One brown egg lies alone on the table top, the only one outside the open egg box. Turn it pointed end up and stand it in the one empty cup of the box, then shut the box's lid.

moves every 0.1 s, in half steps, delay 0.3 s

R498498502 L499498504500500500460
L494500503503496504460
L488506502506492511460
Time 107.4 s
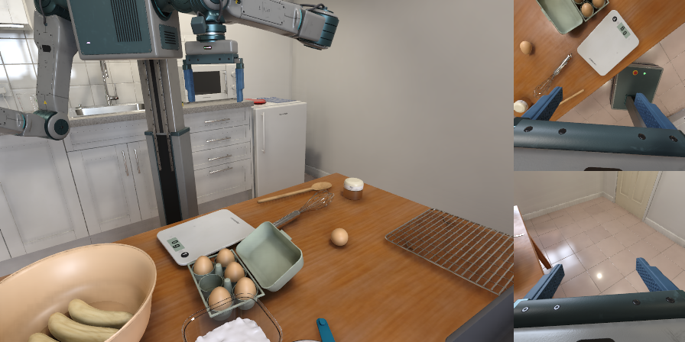C521 R299542370501550413400494495110e313546501 L475520424500600500402500519110e544477481

L479520497512480522500
L473534494522466535460
L470546489529454542500
L475552484532444546500
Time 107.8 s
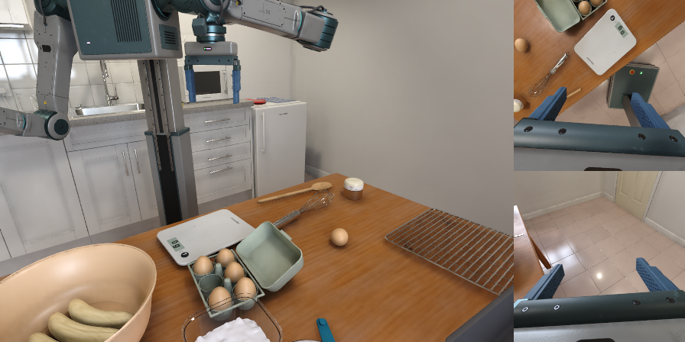C521 R299542370501550413400494495110e313546501 L474521424496600502401496516087e544478481

L482556479534438545500
L494558473533434543500
L503558467533434539500
L514558463530432536500
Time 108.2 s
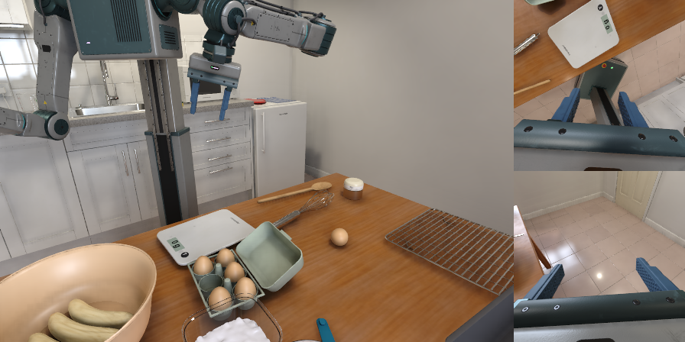C521 R299542370501550413400494495110e313546501 L469530422469594514405471486058e543481483

L524560460530430534500
L534562458529428532500
L544562456529428530500
L552562455527428526500
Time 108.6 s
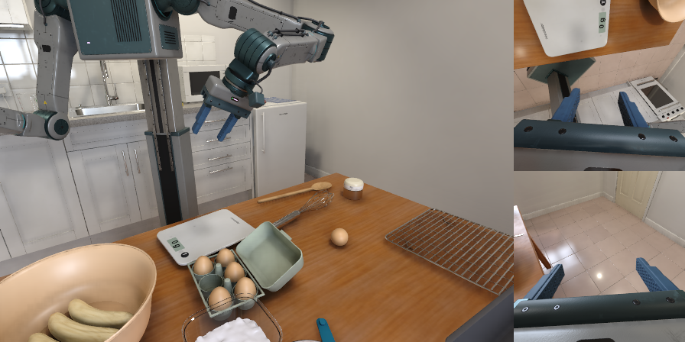C521 R299542370501550413400494495110e313546501 L470540416442580514428458444058e543485487

L564562455524428522500
L572562458524428521500
L581562461523428519500
L588562466521430517500
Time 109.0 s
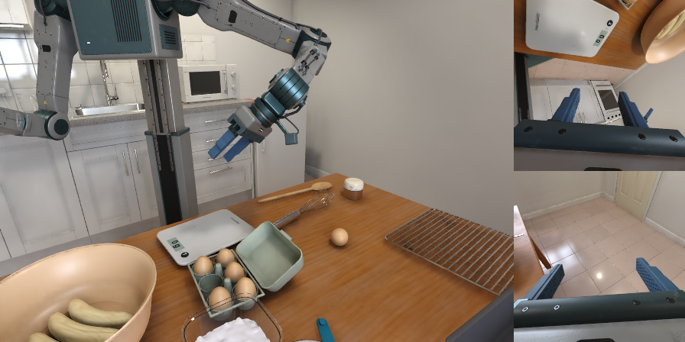C521 R299542370501550413400494495110e313546501 L478552407426567498468461414058e542489492

L596560470521430515500
L603558475518432513500
L611558482518432511500
L614556490518434509500
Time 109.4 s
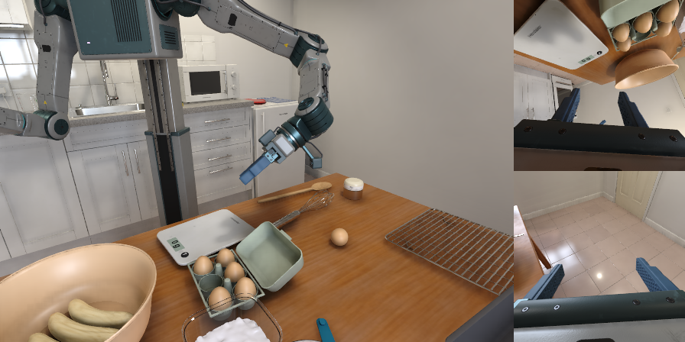C521 R299542370501550413400494495110e313546501 L492563400425560474512473404058e541493496

L618554501517436507500
L621552509517438507500
L625550518515438506500
L624548527515440504500
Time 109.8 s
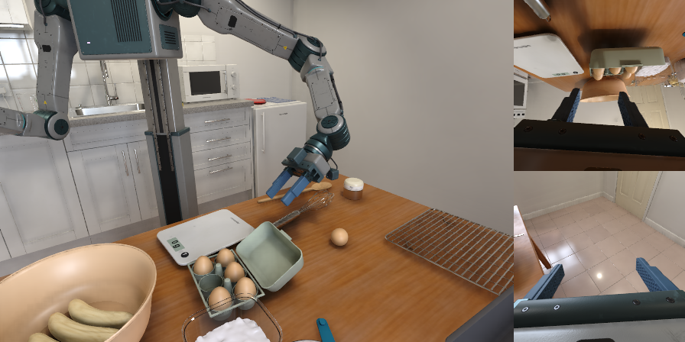C521 R299542370501550413400494495110e313546501 L512574397435559452551487415058e540494500

L621546537514444502500
L617542544516448499500
L598534543514456498500
L571522535510468498500
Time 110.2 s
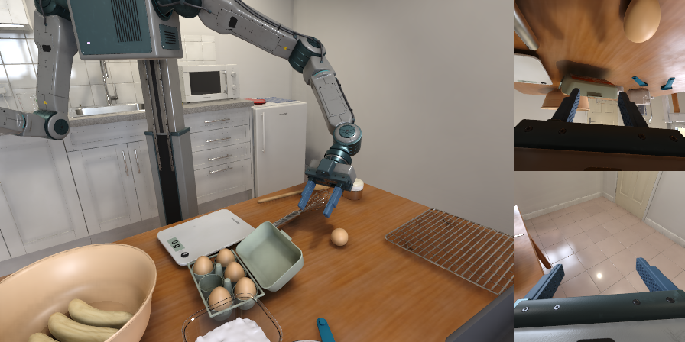C521 R299542370501550413400494495110e313546501 L534583400454563437579496438058e540494504

L540512524506482499500
L518504513502492500500
hold
hold
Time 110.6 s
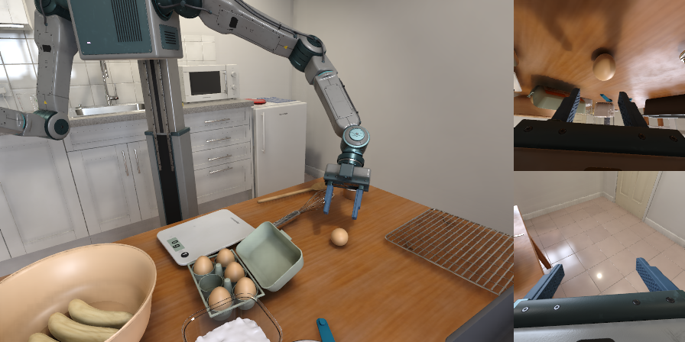C521 R299542370501550413400494495110e313546501 L550589406470568433591500459058e541493506

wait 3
L496494503
L497492505
L497492505
hold
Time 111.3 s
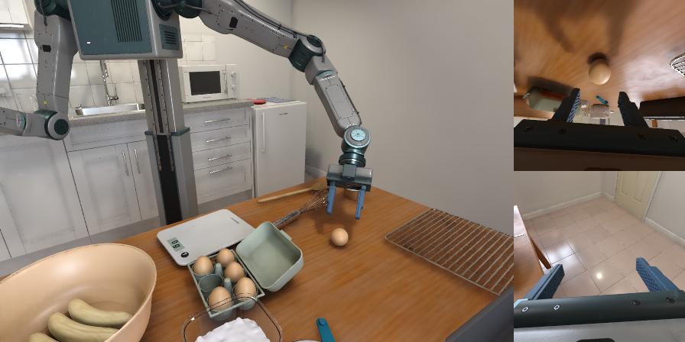C521 R299542370501550413400494495110e313546501 L552590407471568433592500461058e541492507

hold
hold
L496512499500498500496
L495530497
L495550495
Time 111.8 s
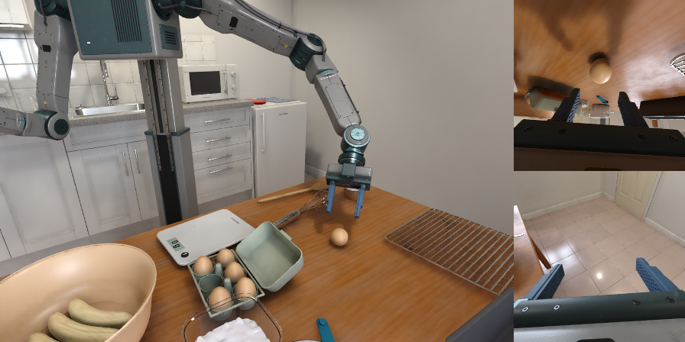C521 R299542370501550413400494495110e313546501 L551590408471568433592500461058e541491507

L497558494
L495554497500498498496
L493542497
L496528499
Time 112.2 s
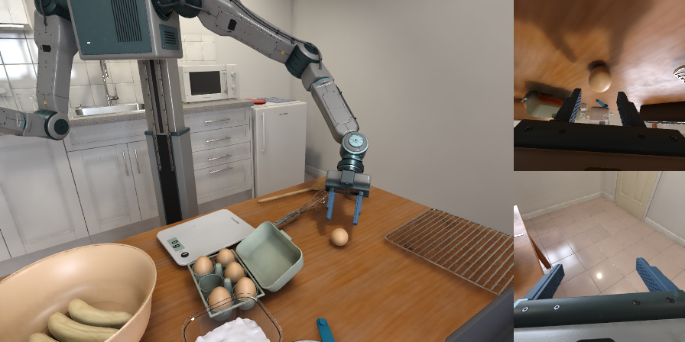C521 R299542370501550413400494495110e313546501 L551596407472568433592500462054e538498507

L496516501500500500500
L498506502
L498502502
hold
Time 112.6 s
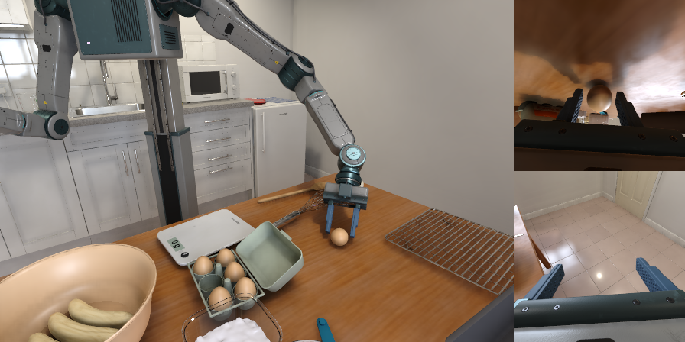C521 R299542370501550413400494495110e313546501 L550603406473568432593500463050e532508505

L500498502500500500496
hold
L498496502
hold
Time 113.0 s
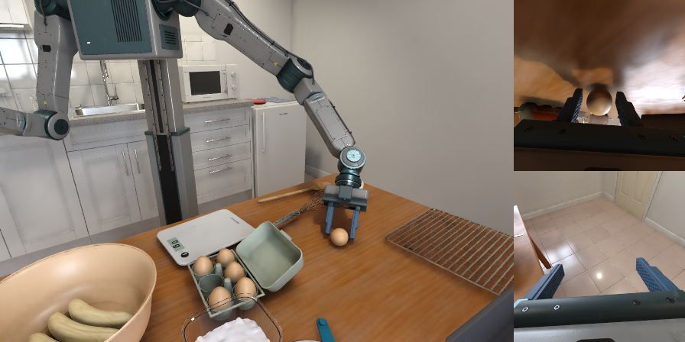C521 R299542370501550413400494495110e313546501 L550604406472568432593500462050e531509504

hold
L498496502500500500496
hold
L500496502500500500496
hold
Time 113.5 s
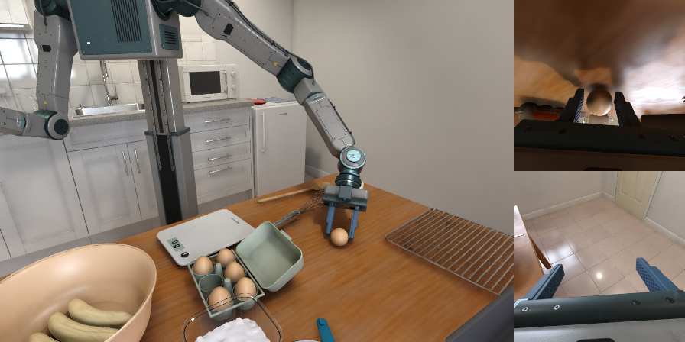C521 R299542370501550413400494495110e313546501 L550604406472568432593500462046e531509504

L500496502498500500496
hold
hold
L498494502
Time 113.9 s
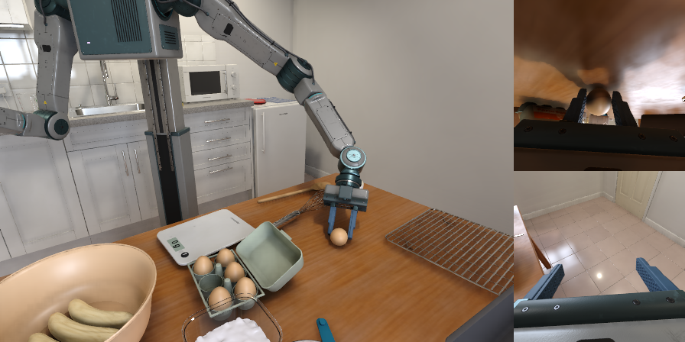C521 R299542370501550413400494495110e313546501 L550604406472568433593500462038e531509504

L498488502
L498478502
L498464502500500498500
L498450502
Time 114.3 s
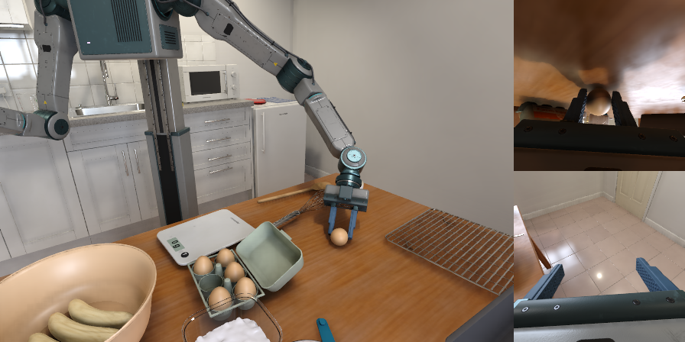C521 R299542370501550413400494495110e313546501 L551604406472568432593500462037e531509504

L498444502
L498446502
L498464502
L498480500
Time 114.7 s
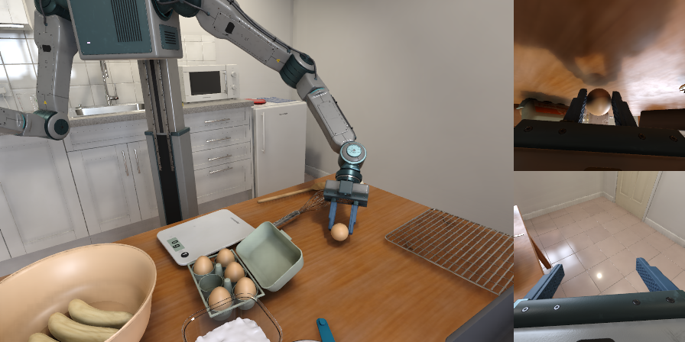C521 R299542370501550413400494495110e313546501 L551600406473568432593500463037e534504506

hold
hold
hold
L496488501501508496500
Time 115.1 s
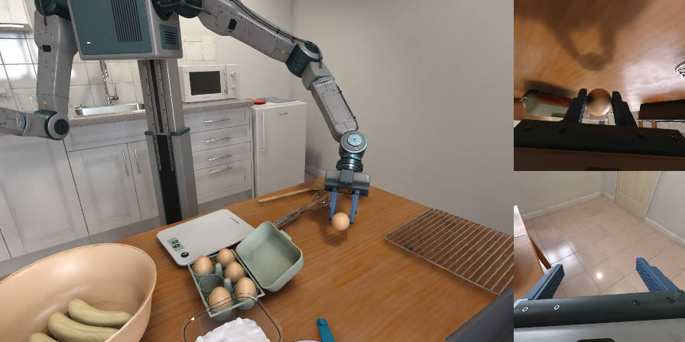C521 R299542370501550413400494495110e313546501 L551593406473568432593500462037e539497507

L491480497502518488500
L484464490502538475500
L475452484502554463500
L470442478503566455500
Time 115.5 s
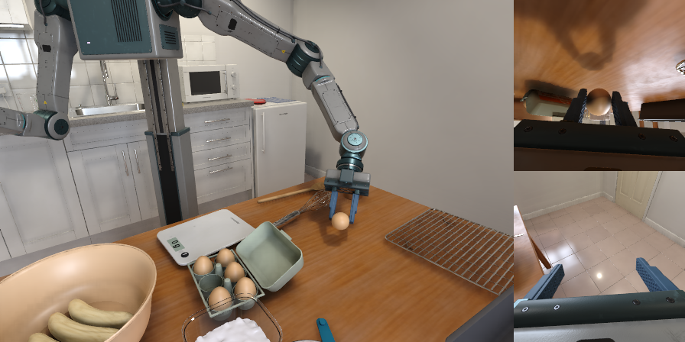C521 R299542370501550413400494495110e313546501 L550592405472569433592499460037e539497507

L464440475502572451500
L459440474500574451500
L457440471498574452500
L452442467494574452500
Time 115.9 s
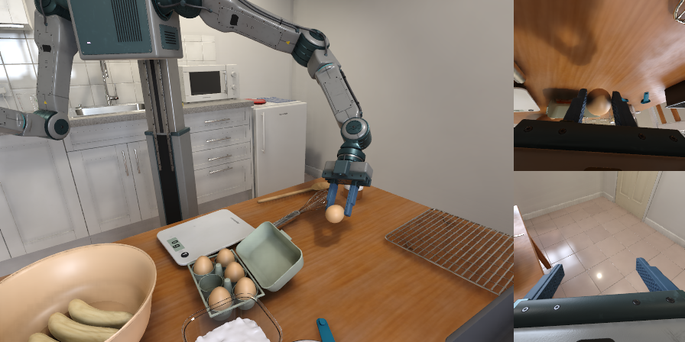C521 R299542370501550413400494495110e313546501 L546585402468576444572481433037e543489503

L448444464490574453500
L441446463488572453500
L435450460484572454500
L430452457480570453500
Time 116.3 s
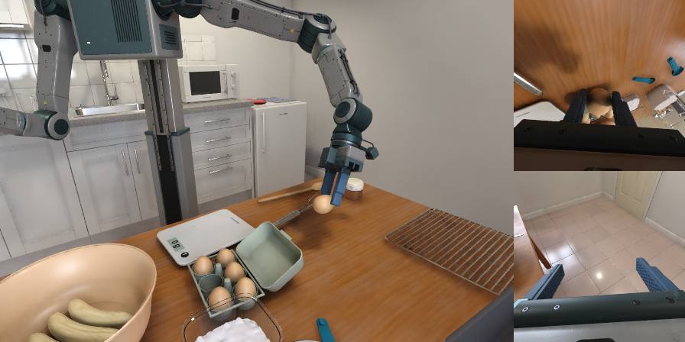C521 R299542370501550413400494495110e313546501 L537574396471586458521463410037e546478495

L424456456474568454500
L417460453470564452506
L411466452466560451500
L404476447461554450500
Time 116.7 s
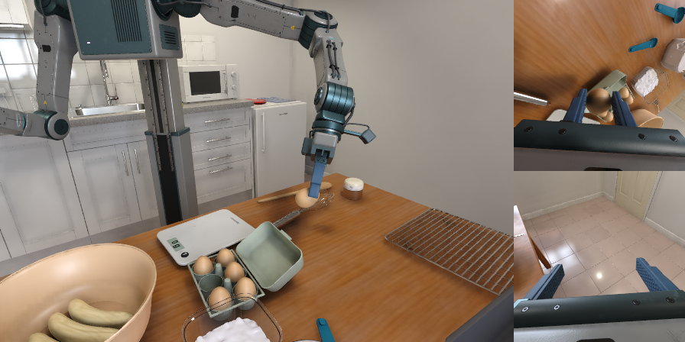C521 R299542370501550413400494495110e313546501 L527568389477589460476455414037e546477492

L398484444457548448500
L391496441455538448500
L387508439457526446500
L387524439463512445500
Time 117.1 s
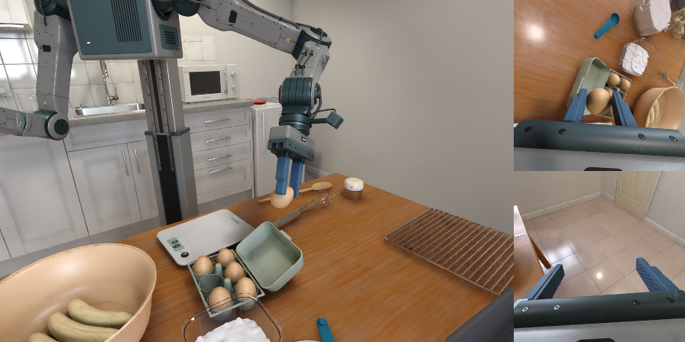C521 R299542370501550413400494495110e313546501 L512563380487585449435454440037e542489493

L391538441469498446500
L398556446481490444500
L408570454495484442500
L428568465506484448500
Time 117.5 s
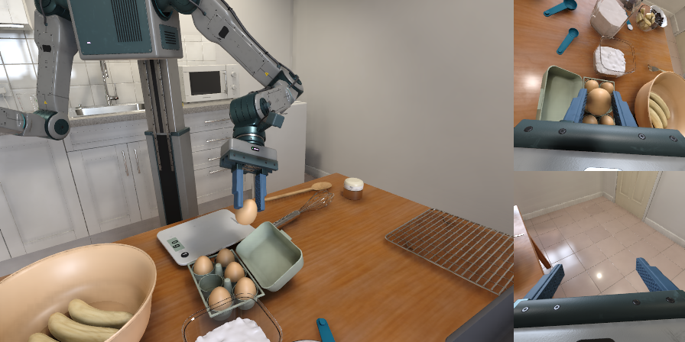C521 R299542370501550413400494495110e313546501 L493565369503572431414466461037e522520494

L448554478510488462500
L474532492507492479500
hold
L501504504502498498500
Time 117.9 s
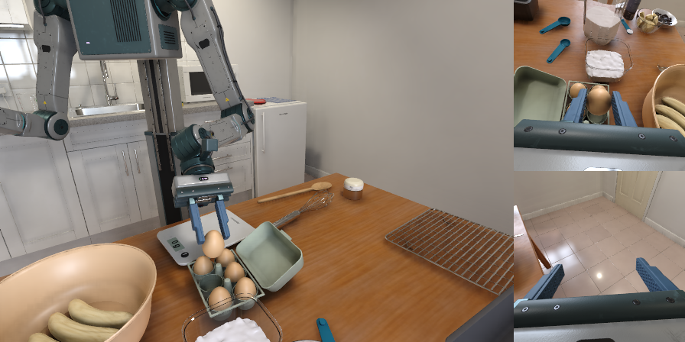C521 R299542370501550413400494495110e313546501 L478577360531564429411493455037e482544489

hold
hold
hold
L498496502500500498500
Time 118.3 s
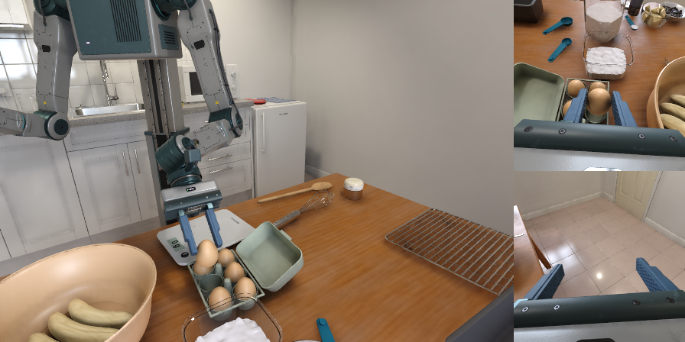C521 R299542370501550413400494495110e313546501 L476580360536563432412500453037e472547486

L500502502
L501518504498502500500
L503536504
L501552504
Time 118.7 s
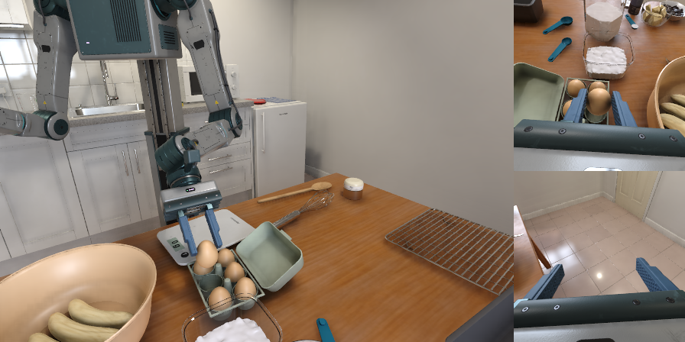C521 R299542370501550413400494495110e313546501 L476580360537563432412500453037e472547486

L500556502498502500500
L498552502
L498542502
L500530502
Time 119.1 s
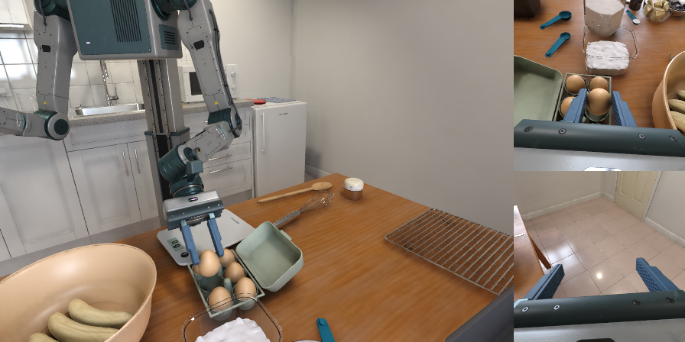C521 R299542370501550413400494495110e313546501 L476587360536563431412500453037e472547487

L500520502
L500514502
L500508502500500500510
L500504502500500500505
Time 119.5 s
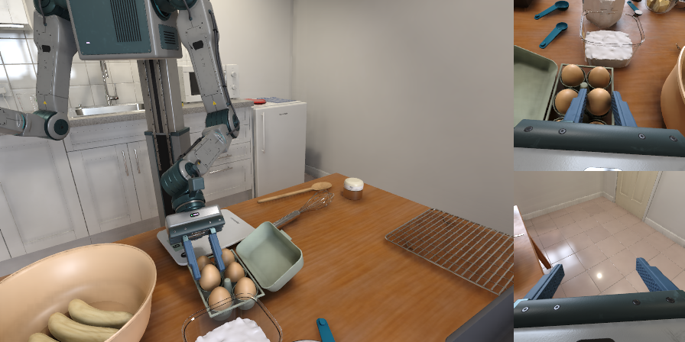C521 R299542370501550413400494495110e313546501 L476594360536563431411500454037e470547487

hold
hold
hold
hold
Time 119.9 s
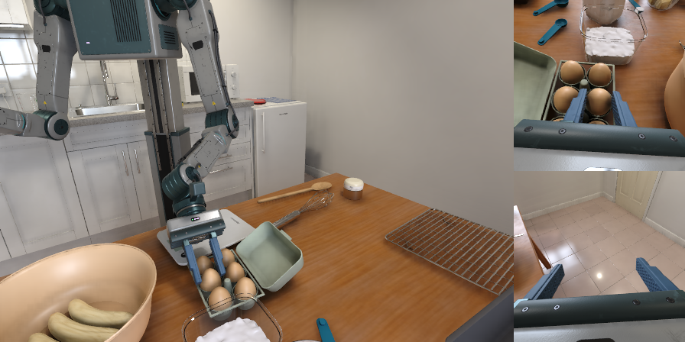C521 R299542370501550413400494495110e313546501 L476596360536563431411499454037e469547487

L500496502
L500490502
L500480502
L500468502
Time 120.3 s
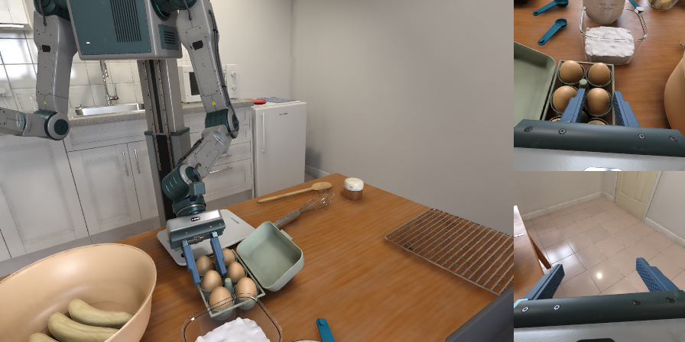C521 R299542370501550413400494495110e313546501 L476596360536563431411499454042e469547487

L500456502
L498442502
L498436500
L500440500
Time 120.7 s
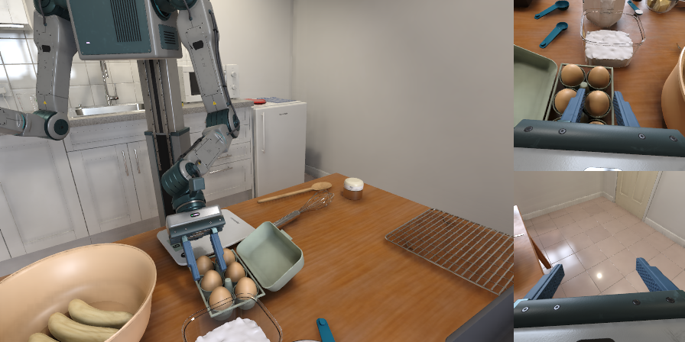C521 R299542370501550413400494495110e313546501 L476593360536563431411499454042e470547487

L500452500
L500472502
L500486502
hold
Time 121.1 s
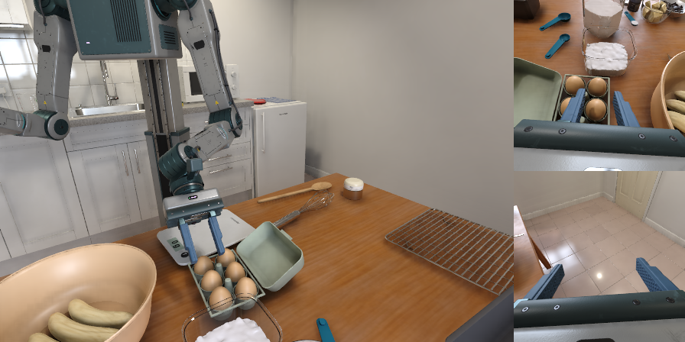C521 R299542370501550413400494495110e313546501 L476583360535563431411500454042e472547487

hold
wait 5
L518496509501502504460
L540492522504508510460
L575486540505516517460
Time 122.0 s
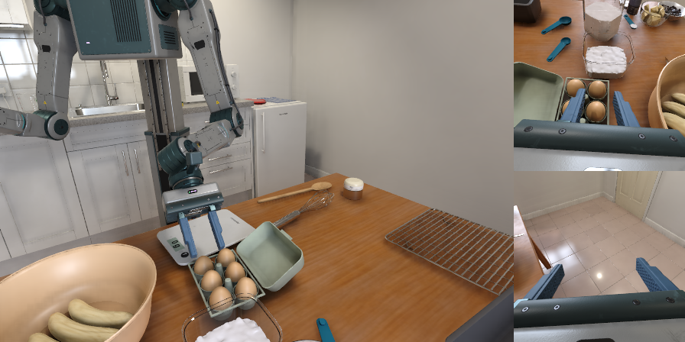C521 R299542370501550413400494495110e313546501 L476581360536563431411499454042e473547487

L600484557508522525500
L618482568509526529500
L623484571511528533479
L616490568511530533500
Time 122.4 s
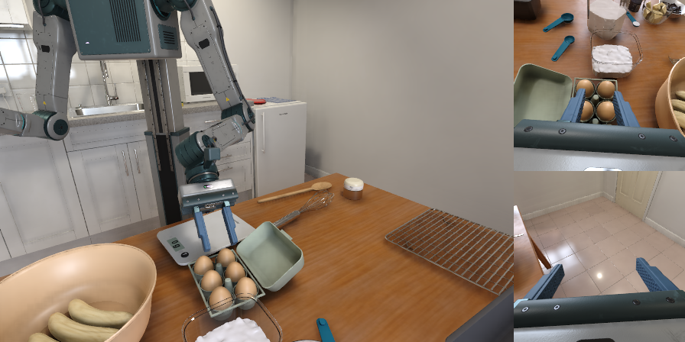C521 R299542370501550413400494495110e313546501 L484580364528566430409495459032e483544490

L606496564511530533500
L590504556511528531500
L574512547511526529500
L561520539508524527500
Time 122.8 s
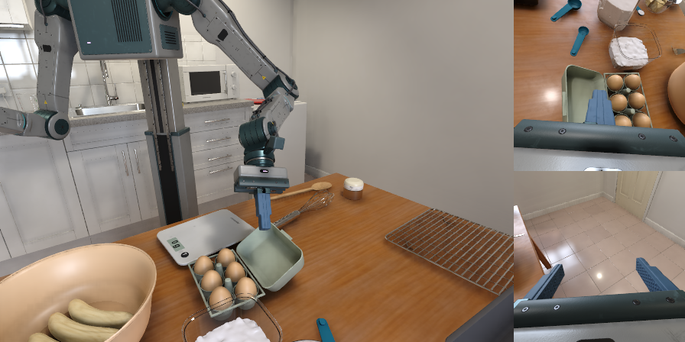C521 R299542370501550413400494495110e313546501 L505578376503574432406479474000e519523499

L554526534509524529500
L541548528511528533500
L525572516512534539500
R498498502 L492584501507528533500
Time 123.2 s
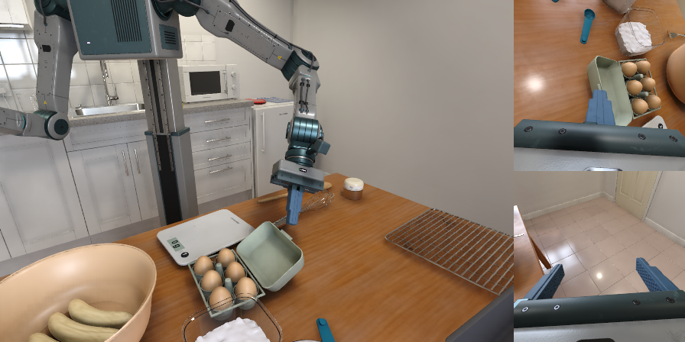C521 R299542370501550413400494495110e313546501 L519582384477576440408463488000e535502500

L467580485501518520500
L456562477
L460542478
L469510485
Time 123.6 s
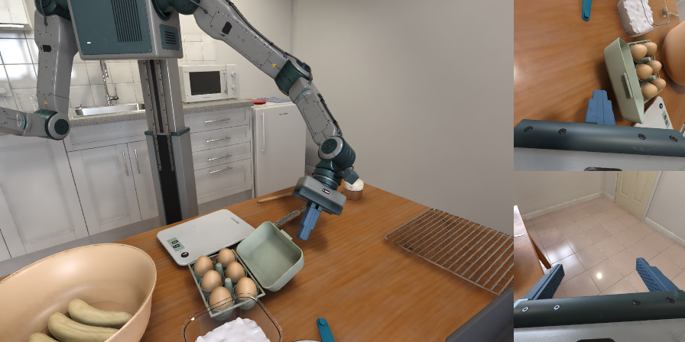C521 R299542370501550413400494495110e313546501 L522594386454573449415447499000e529511494

L478486489502498498500
L485462492501496494500
L487446494500492490500
L480430491499490484500
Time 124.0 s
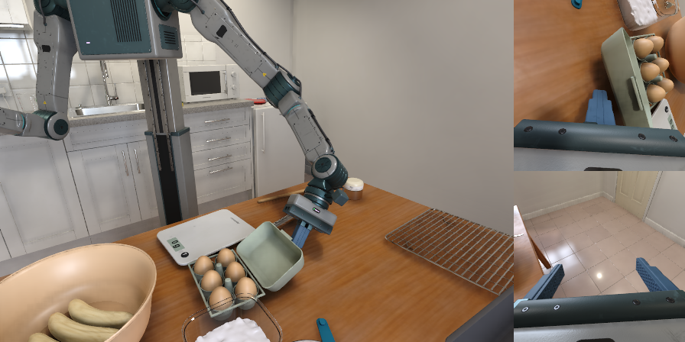C521 R299542370501550413400494495110e313546501 L516601382453572450416446501000e519521488

L469416487501486480500
L454412479500484476500
L441416471500484476500
L429434465500484476500
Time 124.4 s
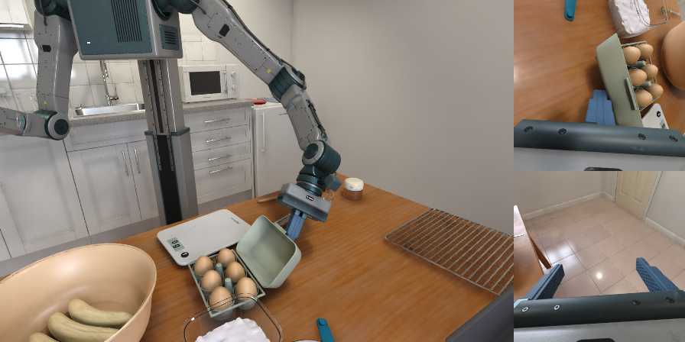C521 R299542370501550413400494495110e313546501 L513592380460576448413452497000e524517492

L425450461500484476500
L425468460498482476500
L427480461498484478500
L429492463499484480500
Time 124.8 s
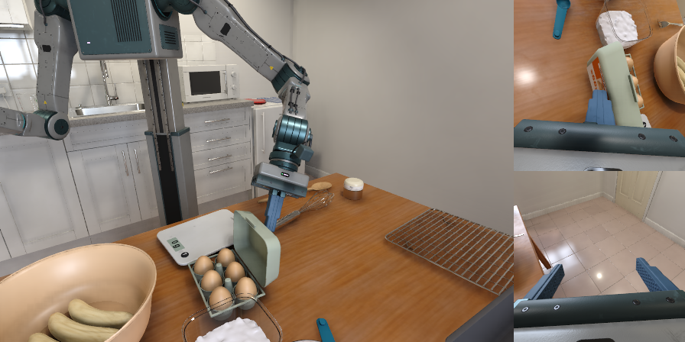C521 R299542370501550413400494495110e313546501 L503579375477581446407465488000e526514493

L434504466501486480500
L441516471501486480500
L445524474501488482500
L452530477499488482500
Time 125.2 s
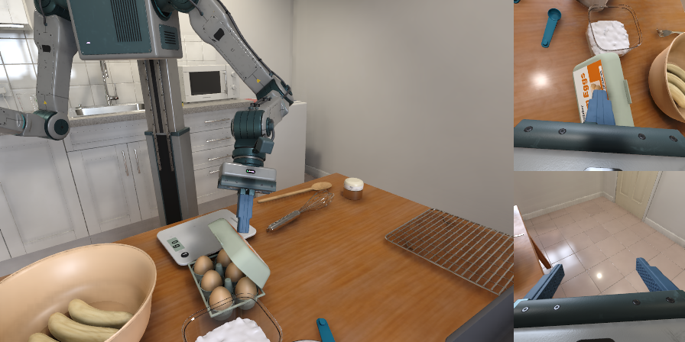C521 R299542370501550413400494495110e313546501 L490576368493582444405478479000e513526489

L456534479499490484500
L465532485500490486500
L474524490500494490500
L485514496499496494500
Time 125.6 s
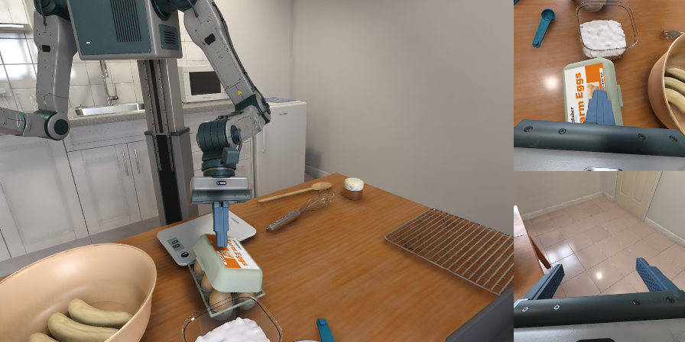C521 R299542370501550413400494495110e313546501 L481581363507583444405488472000e495537483

hold
hold
hold
hold
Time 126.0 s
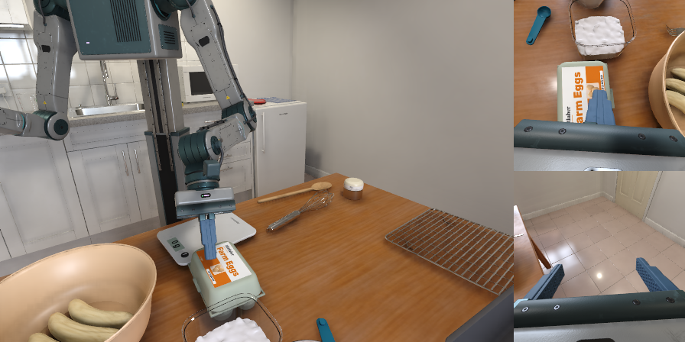C521 R299542370501550413400494495110e313546501 L477586361513582444405494468000e484542481

L499480508500500500540
L497458517500500500540
L495432529500500500540
L492418536500500500540
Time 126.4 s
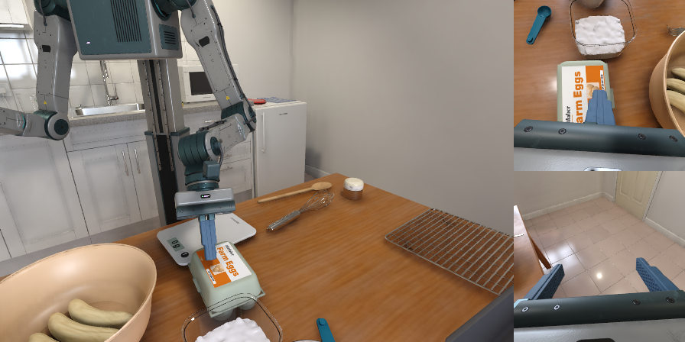C521 R299542370501550413400494495110e313546501 L477586361513582444405494468000e484542481

L490410540500500500540
L490414538500500500540
L493430530500500500540
L493450521500500500540
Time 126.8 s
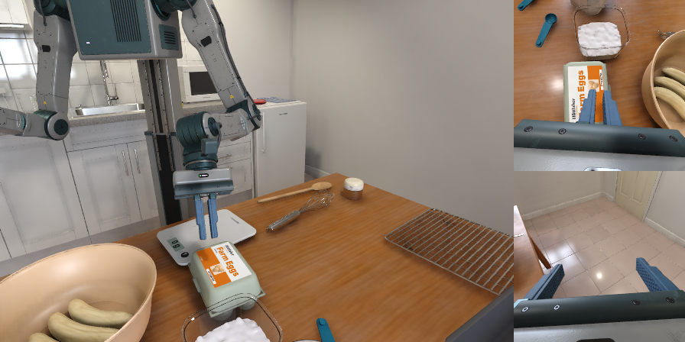C521 R299542370501550413400494495110e313546501 L476573366514582444406494468032e489541484

L498472512500500500539
hold
hold
hold
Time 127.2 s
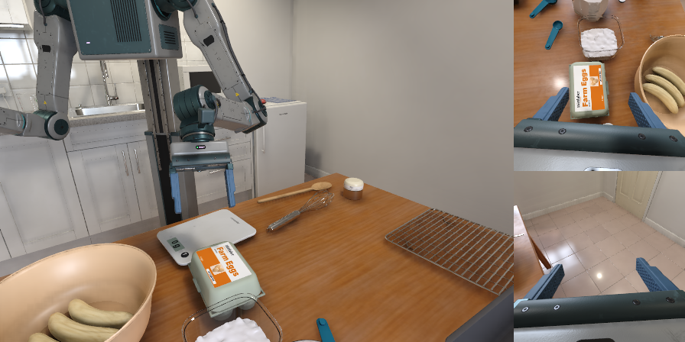C521 R299542370501550413400494495110e313546501 L475564370514582444406494468101e493539485

L498496502
hold
hold
hold
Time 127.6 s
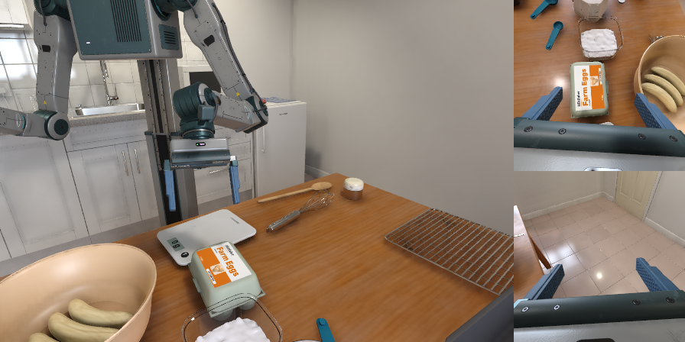C521 R299542370501550413400494495110e313546501 L475563371513582444406494468110e493539486

hold
hold
hold
hold
